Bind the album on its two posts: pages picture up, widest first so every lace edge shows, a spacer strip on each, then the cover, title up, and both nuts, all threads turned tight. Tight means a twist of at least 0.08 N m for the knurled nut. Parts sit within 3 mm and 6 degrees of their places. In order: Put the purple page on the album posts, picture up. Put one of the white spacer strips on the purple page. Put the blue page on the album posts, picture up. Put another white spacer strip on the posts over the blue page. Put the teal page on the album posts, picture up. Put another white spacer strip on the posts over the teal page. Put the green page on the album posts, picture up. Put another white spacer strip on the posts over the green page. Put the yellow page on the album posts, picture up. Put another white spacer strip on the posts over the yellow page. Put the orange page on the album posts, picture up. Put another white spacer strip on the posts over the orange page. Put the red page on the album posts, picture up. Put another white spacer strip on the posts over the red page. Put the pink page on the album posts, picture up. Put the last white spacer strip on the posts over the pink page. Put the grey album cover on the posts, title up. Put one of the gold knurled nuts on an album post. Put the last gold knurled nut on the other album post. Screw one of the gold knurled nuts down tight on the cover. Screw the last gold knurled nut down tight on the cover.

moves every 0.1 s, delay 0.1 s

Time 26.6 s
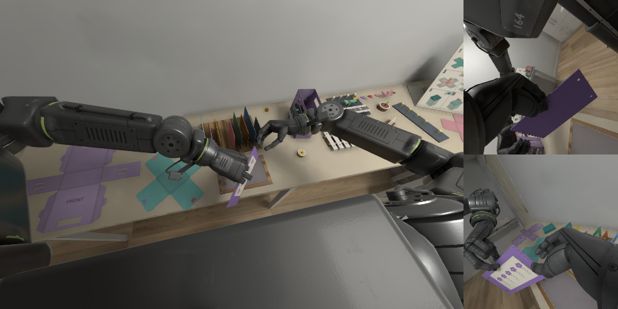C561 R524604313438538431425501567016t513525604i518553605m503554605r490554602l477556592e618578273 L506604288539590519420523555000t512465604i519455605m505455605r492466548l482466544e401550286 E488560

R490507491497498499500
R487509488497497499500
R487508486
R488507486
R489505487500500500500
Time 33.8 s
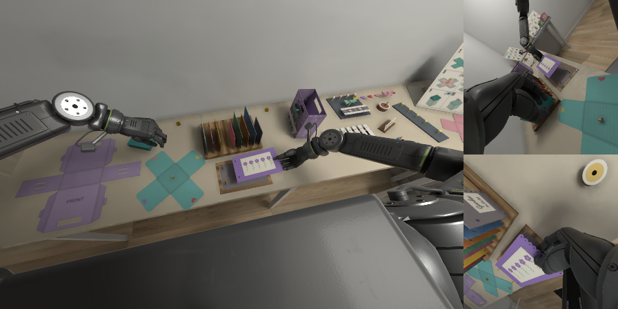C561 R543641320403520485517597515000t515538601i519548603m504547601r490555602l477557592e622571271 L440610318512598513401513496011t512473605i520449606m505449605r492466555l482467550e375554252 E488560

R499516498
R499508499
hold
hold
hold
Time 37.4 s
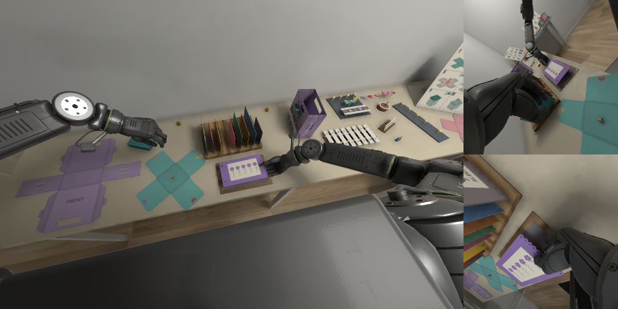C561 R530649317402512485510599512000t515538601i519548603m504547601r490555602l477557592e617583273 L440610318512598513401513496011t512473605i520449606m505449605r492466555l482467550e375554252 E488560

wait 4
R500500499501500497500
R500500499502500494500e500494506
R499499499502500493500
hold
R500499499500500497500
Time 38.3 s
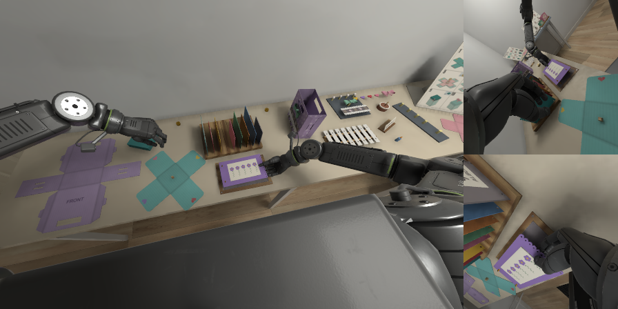C561 R530649317403517485515598513000t515538601i519548603m504547601r490555602l477557592e617582274 L440610318512598513401513496011t512473605i520449606m505449605r492466555l482467550e375554252 E488560

hold
R500500499500500499500
hold
hold
hold
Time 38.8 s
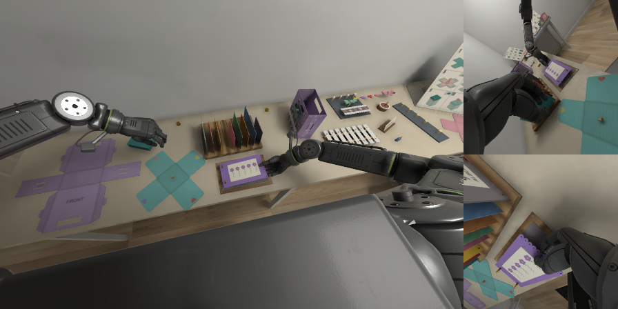C561 R530649317403520485518597513000t515538601i519548603m504547601r490555602l477557592e617581275 L440610318512598513401513496011t512473605i520449606m505449605r492466555l482467550e375554252 E488560

R500498498501500492500t500507497i500496499m500498499
R499497498503500484500t500499500i500499500m500499500
R500496499504500478500i500501500m500501500r500501500l500501500
R501496500504500476500t500499500i500502500m500502500r500502500l500502500
R503495501504500475500t500499500i500503500m500503500r500503500l500503500
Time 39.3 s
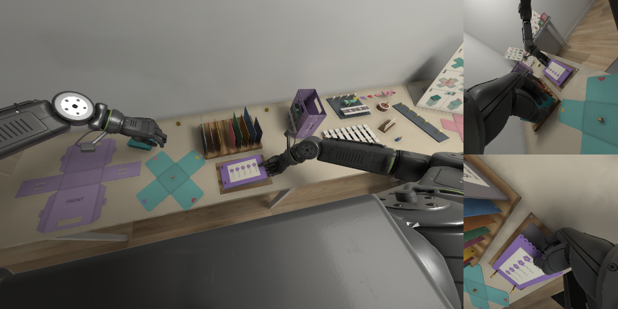C561 R530649316407533485531594515000t515536602i519548603m504547601r490555602l477557592e616580276 L440610318512598513401513496011t512473605i520449606m505449605r492466555l482467550e375554252 E488560

R506494501504500475500t500498500i500503500m500503500r500504500l500504500
R510492502505500476500t499487502i500510501m500511502r500508500l500508500
R513488502504500478500t499479503i499517502m500515503r500512500l500513500
R513480502503501484500t498475502i499521501m499521503r500515500l500515499
R510474501502500491500t499478501i499518501m499517502r500513500l500512498
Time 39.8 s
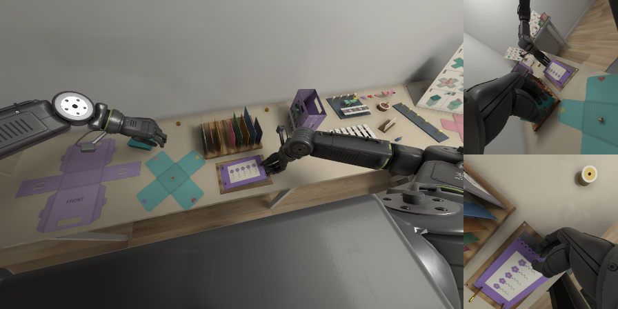C561 R533647317424563488561577520020t514526603i519559605m504558603r489564602l477566592e614580280 L440610318512598513401513496011t512473605i520449606m505449605r492466555l482467550e375554252 E488560

R507475502503494496500i499510500r500507500l500505499
R505479503505488499500
R504485505508482499500t500497500m500502500
R504489506509479499500
R503491507510478499500
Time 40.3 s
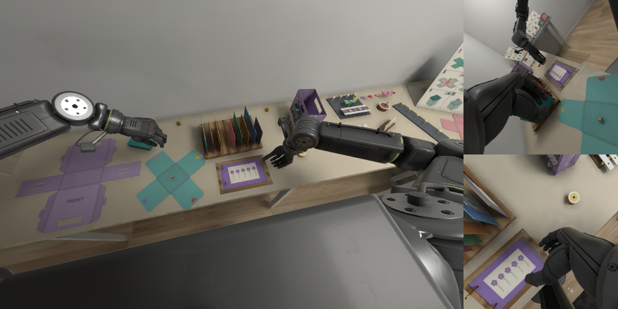C561 R537639319431570485564570531059t513504604i518576605m503575605r489576603l476577591e616576281 L440610318512598513401513496011t512473605i520449606m505449605r492466555l482467550e375554252 E488560

R503491507510478499500
R502491506511477499500
R502491506511477499500
R502491506510477499500
R502491506510477499500
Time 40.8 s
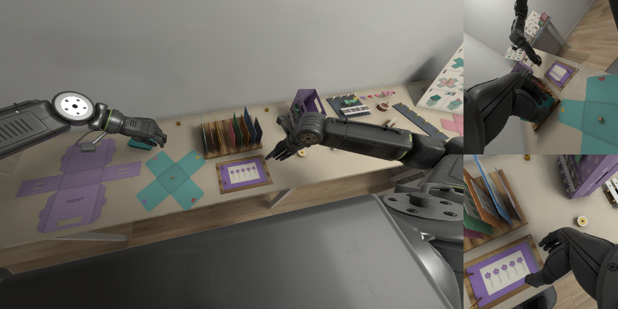C561 R538635321439575474550562560060t513503604i518576605m503575605r489576603l476577591e617573280 L440610318512598513401513496011t512473605i520449606m505449605r492466555l482467550e375554252 E488560

R502491507510477499500
R502491507511478499500
R502492506511478499500
R502492506510478499500
R501492506510477499500
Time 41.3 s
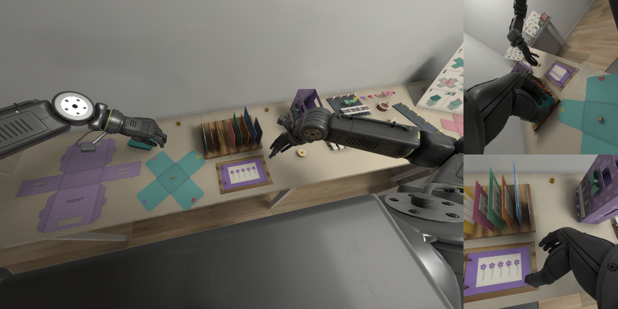C561 R539632324450580467528551581060t513503604i518576605m503575605r489576603l476577591e618571279 L440610318512598513401513496011t512473605i520449606m505449605r492466555l482467550e375554252 E488560

R501491506510477499500
R501491506511477499500
R501491506510477499500
R501491505510477499500
R501491505510478499500
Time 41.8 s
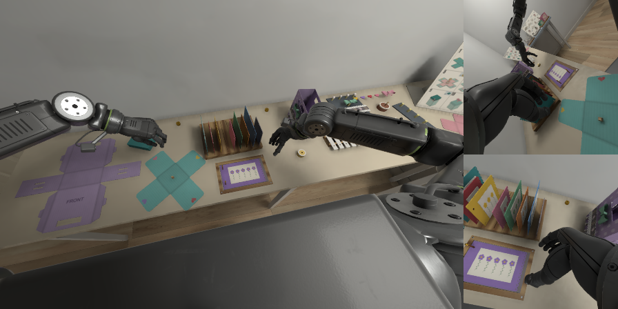C561 R540629327463586465500538592060t513503604i518576605m503575605r489576603l476577591e619569279 L440610318512598513401513496011t512473605i520449606m505449605r492466555l482467550e375554252 E488560

R501491505510478499500
R501491506511478499500
R501491506511477499500
R501491506511477499500
R501492505510477499500
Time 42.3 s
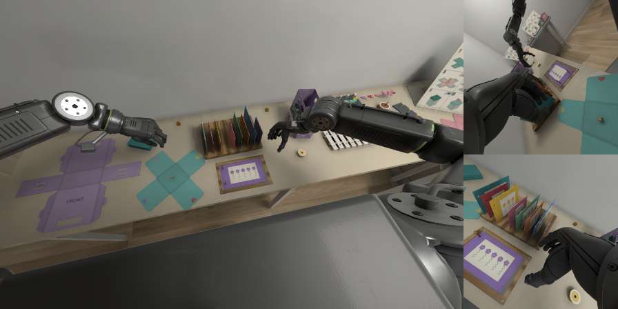C561 R541626330475591467470525592060t513503604i518576605m503575605r489576603l476577591e619568278 L440610318512598513401513496011t512473605i520449606m505449605r492466555l482467550e375554252 E488560

R501492505510477499500
R501492505510477499500
R501491505510477499500
R502491505510478499500
R502491505510478499500
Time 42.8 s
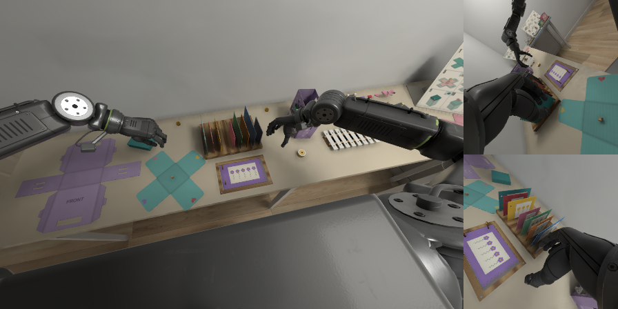C561 R542623333486596475441513580060t513503604i518576605m503575605r489576603l476577591e619567278 L440610318512598513401513496011t512473605i520449606m505449605r492466555l482467550e375554252 E488560

R501492505511477499500
R501492505511477499500
R501492505511477499500
R501492505510477499500
R502492505510477499500
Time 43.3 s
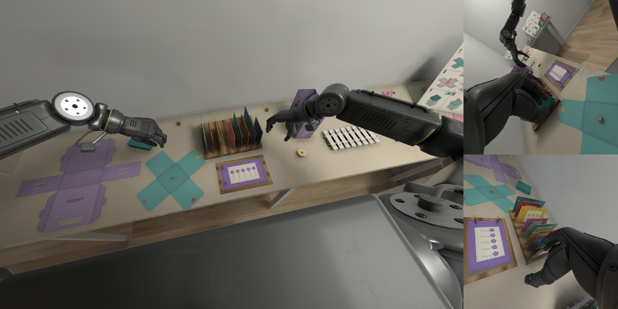C561 R542619336494599486419503558060t513503604i518576605m503575605r489576603l476577591e619567279 L440610318512598513401513496011t512473605i520449606m505449605r492466555l482467550e375554251 E488560

R502491504510477499500e498498505
R502491504511477499500
R502492504511477499500
R502492504510477499500
R502492505510478499500
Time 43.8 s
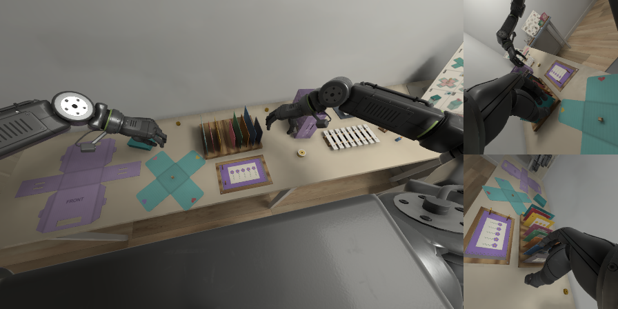C561 R543616338498600500404498529060t513503604i518576605m503575605r489576603l476577591e618566281 L440610318512598513401513496011t512473605i520449606m505449605r492466555l482467550e375554251 E488560

R502491505510478499500
R502492505510478499500
R502493504510479499500
R502493504509480499500
R502494503507484499500
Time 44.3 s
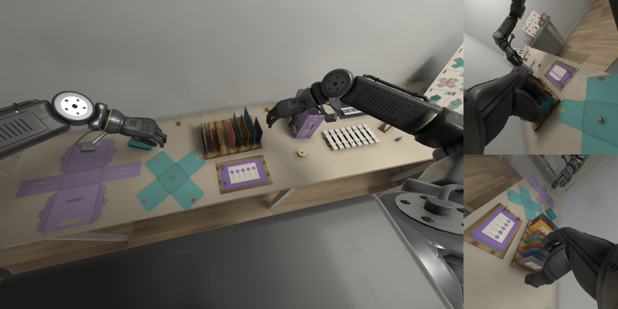C561 R544613341497599513400498497060t513503604i518576605m503575605r489576603l476577591e617567283 L440610318512598513401513496011t512473605i520449606m505449605r492466555l482467550e375554251 E488560

R501495502505488499500
hold
R500498500502497500500
R500499499
hold
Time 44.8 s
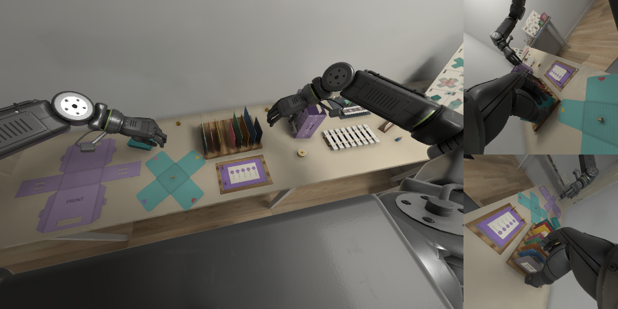C561 R545612342496598520402499481060t513503604i518576605m503575605r489576603l476577591e616568284 L440610318512598513401513496011t512473605i520449606m505449605r492466555l482467550e375554251 E488560

hold
hold
Rt500498500i499502500m500496499r500499499
Rt500494500i498506500m500482493r500485497l501494502
Rt500490500i496511500m501465475r501466483l504473499
Rt500489499i496511499m502467462r502461463l506456482
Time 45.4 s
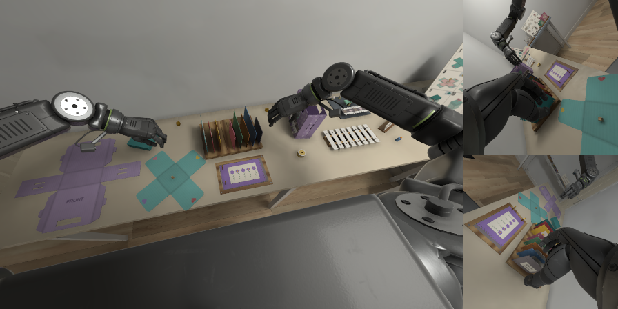C561 R545612342495598520402499481060t513500604i516580605m503564601r489567601l477574592e616568284 L440610318512598513401513496011t512473605i520449606m505449605r492466555l482467550e375554251 E488560

Rt500492499r502474459l505462462
Rm501494483r501490473l502482463
Rm500498494l500499476
Rm500500496r500500498l499503492
Rm500500497r500500498l500501497
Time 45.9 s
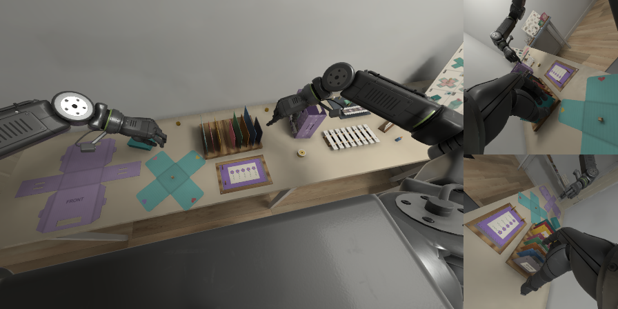C561 R545612342495598520402499481059t513490603i513587605m505536565r491533559l482532553e616568284 L440610318512598513401513496011t512473605i520449606m505449605r492466555l482467550e375554251 E488560

Rl501500498 B500496500
Rr500500497l501500498 B500490500
Rr500500498 B500482500
B500474500
B501466500
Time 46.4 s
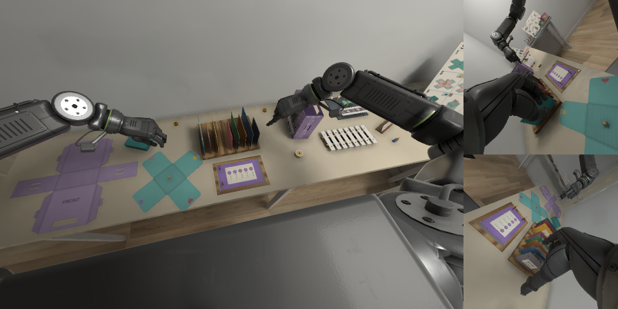C561 R545611342496598520402500481059t513490603i513587605m505537563r491533556l482533550e616568284 L441610318512598513401513496011t512473605i520449606m505449605r492466555l482467550e375554251 E488560

L503499499 B501460500
B501454500
B500448501
B500443501
B501440500
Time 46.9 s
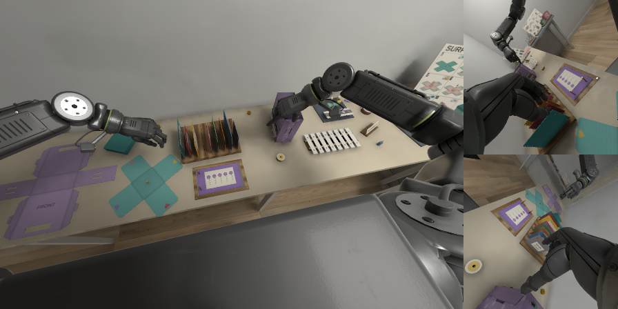C561 R545611342496598520402500481059t513490603i513587604m505537563r491533556l482533550e614568283 L440610318512598513401513496011t512473605i520449606m505449605r492466555l482467550e373554251 E488560

B501436500
B501433500
B501431501
B501431500
B501431500
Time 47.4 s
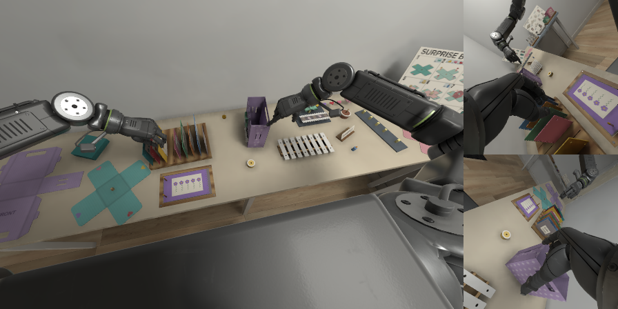C561 R545612342495598520402499481059t513490603i513587604m505537563r491533556l482533550e613568283 L440610318512598513401513496011t512473605i520449606m505449605r492466555l482467550e372554251 E488560

B501431500
B501432501
B500435501
B500439500
B501443500
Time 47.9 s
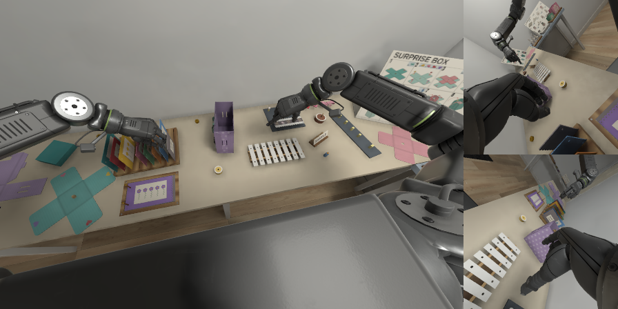C561 R544612342495598520402499481060t513490603i513587604m505537563r491533556l482533550e612568283 L440610318512598513401512496011t512473605i520449606m505449605r492466555l482467550e371554250 E488560

B501448500
B500453500
B500460500
B501466500
B501473500
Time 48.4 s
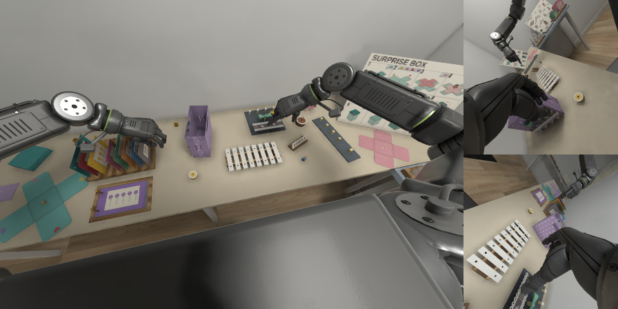C561 R544612342495598520402499481059t513490603i513587604m505537563r491533556l482533550e614568283 L440610318512598513401512496011t512473605i520449606m505449605r492466555l482467550e373554251 E488560

B500480500
B500488501
hold
hold
hold
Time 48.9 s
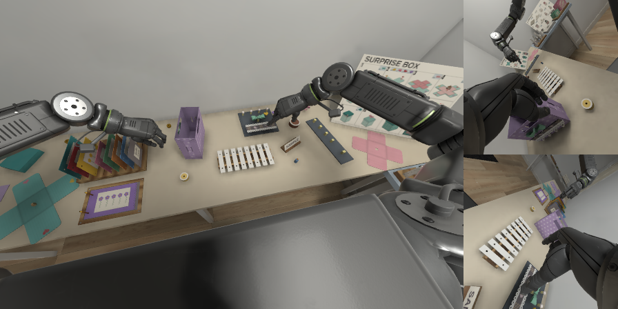C561 R544612342495598520402499481059t513490603i513587604m505537563r491533556l482533550e615568284 L440610318512598513401512496011t512473605i520449606m505449605r492466555l482467550e374554251 E488560

hold
hold
R501501500i500499500
R499510502498500499500t500505501i500494500
R497522504495500499500t500509499i499489493
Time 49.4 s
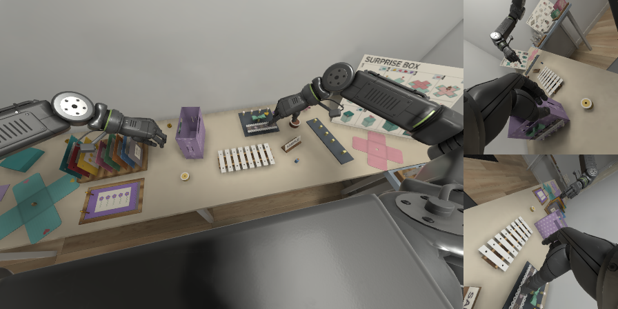C561 R544612343495598520402499481059t513490603i513585605m505537563r491533556l482533550e616568284 L440610318512598513401512496011t512473605i520449606m505449605r492466555l482467550e375554251 E488560

R495537508491500498500t500512495i500489491
R495548512488500497500t500513488i500489486
R494554513487499497500t500512487i501490491
R495553511488499497500t501511491i501490495
R496544507492500498500t501511496i501490499
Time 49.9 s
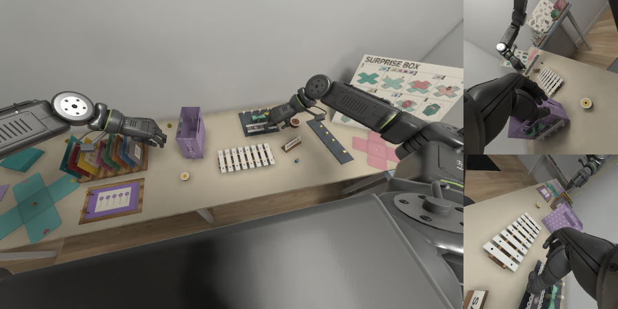C561 R543629346498600506402499480031t513509593i513567592m505537563r491533556l482533550e610576290 L440610318512598513401513496011t512473605i520449606m505449605r492466555l482467550e375554251 E488560

R498533502496500498500t501510499i500495500
R500519500499500499500t500504500i500495500
R500509499
hold
Rt500501500i500499500
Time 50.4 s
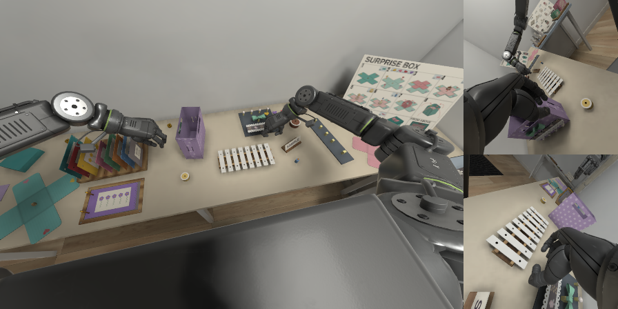C561 R542640348500600500402500480017t514518591i514558591m505537563r491533556l482533550e604582294 L440610318512598513401513496011t512473605i520449606m505449605r492466555l482467550e375554251 E488560

hold
Rt501503500
Rt500501499i500498499
Rt500503499i501495499m500500498r500501498l500500499
Rt500501500i500499500m500500499r500500499l500500501
Rt500504499i500497499r500500499l500500499
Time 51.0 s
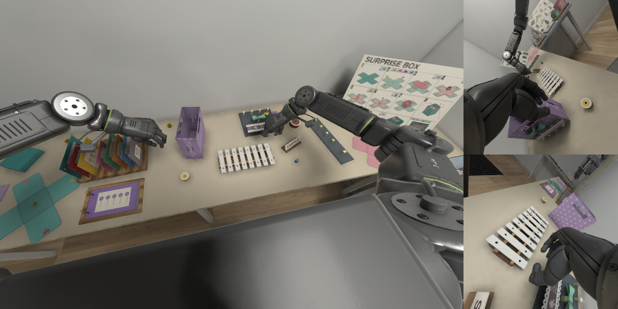C561 R542640348500600500402500480014t514520590i514556591m505536562r491534556l482533550e604582294 L440610318512598513401513496011t512473605i520449606m505449605r492466555l482467550e375554251 E488560

Rt500501500i499503501m500500501r500500501l500500501
hold
hold
R500506498i500501500
R500514497
R499521497500501500500
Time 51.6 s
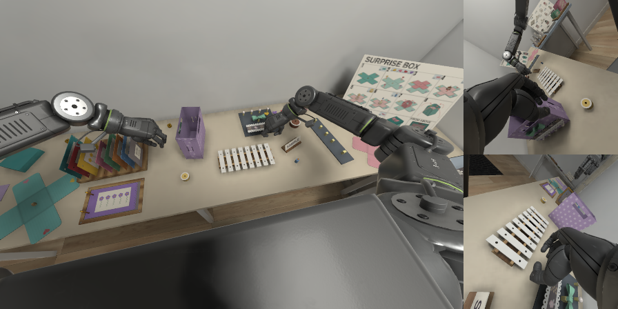C561 R542640348500600500402500480012t514522590i514558592m505536562r492534556l482533550e604583294 L440610318512598513401513496011t512473605i520449606m505449605r492466555l482467550e375554251 E488560

R499524497
R499522497
R500518497
R500511498e497502502
hold
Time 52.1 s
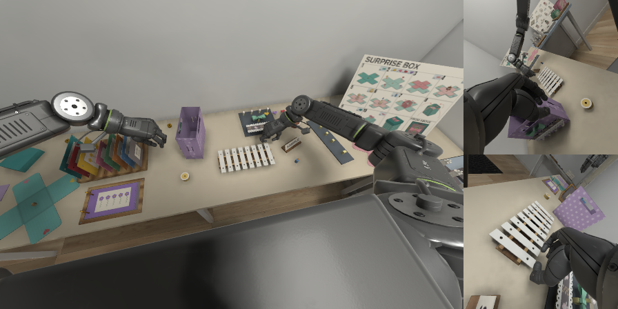C561 R542649347500600500402500481012t514522590i514558591m505536562r492534556l482533550e602586293 L440610318512598513401513496011t512473605i520449606m505449605r492466555l482467550e375554251 E488560

hold
R500500499
hold
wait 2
R501503493
R501508488
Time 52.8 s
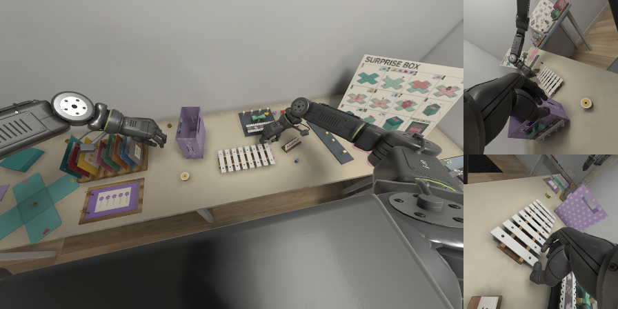C561 R542651347500600500402500481012t514522590i514558591m505536562r492534556l482533550e602586294 L440610318512598513401513496011t512473605i520449606m505449605r492466555l482467550e375554251 E488560

R502511485
R502512486
R502511490
R501510494
hold
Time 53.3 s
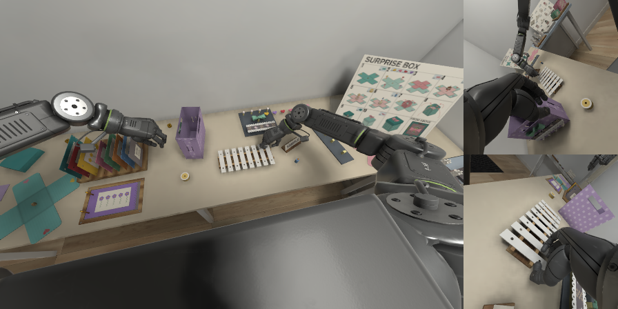C561 R542655342500600500402500481012t514522590i514558591m505536562r492534556l482533550e604587291 L440610318512598513401513496011t512473605i520449606m505449605r492466555l482467550e375554251 E488560

hold
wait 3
R500500499
R500501499
R500502499
R500503499
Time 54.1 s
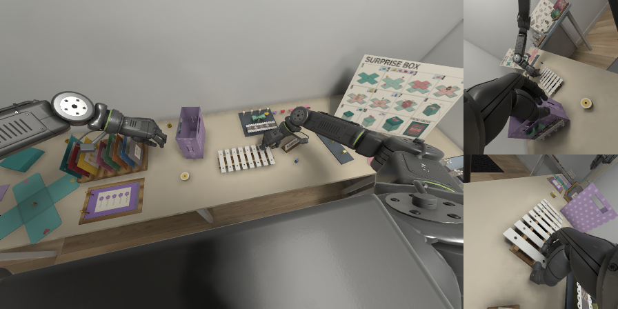C561 R543657342500600500402500481012t514522590i514558591m505536562r492534556l482533550e603588291 L440610318512598513401513496011t512473605i520449606m505449605r492466555l482467550e375554251 E488560

R500503499
R500503499
R500502499
R500502499
R501503499
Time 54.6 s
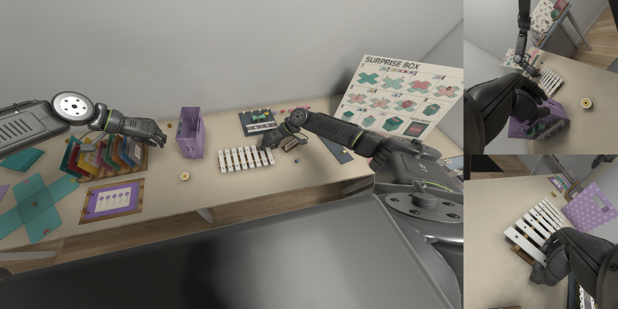C561 R542658342500600500402500481012t514522590i514557591m505536562r492534556l482533550e603588291 L440610318512598513401513496011t512473605i520449606m505449605r492466555l482467550e375554251 E488560

R500500499
hold
R500499499
Ri499500501
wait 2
Ri500500501
R501501499t501505500i501495500
hold
Ri501495500
R500501500t500498500i499500500
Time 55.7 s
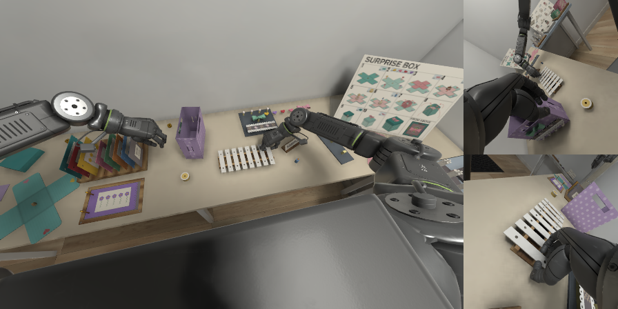C561 R543658342500600500402500481008t514525590i515554591m505536562r492534556l482533550e603588291 L440610318512598513401513496011t512473605i520449606m505449605r492466555l482467550e375554251 E488560

Rt500501499i500497499m500500499r500500499l500500499
Rt500502498i500496498m500500498r500500497l500500498
Rt500503499m500500497
Rt500504499l501500498
Rt501505499i501495499m500500497r500500498l501500498
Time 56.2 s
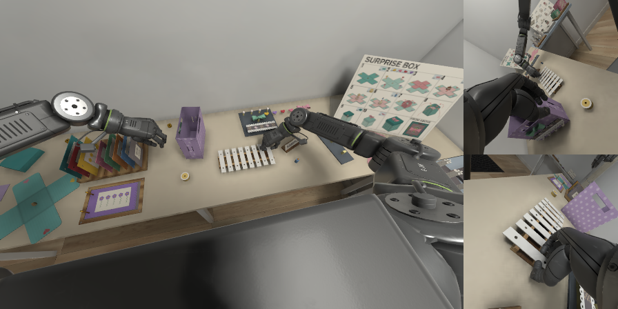C561 R542658342500600500402500481008t514524590i515553591m505537560r492534553l482533548e603588291 L440610318512598513401513496011t512473605i520449606m505449605r492466555l482467550e375554251 E488560

Rt501506498r500500498
R500498499i501494498m500500497r500500498l500500498
R501492499t500507497i501493497r500500498l500500498
R498485498t500508497i501492497m500500497r500500498
R493478496t500509496r500500498l500501498
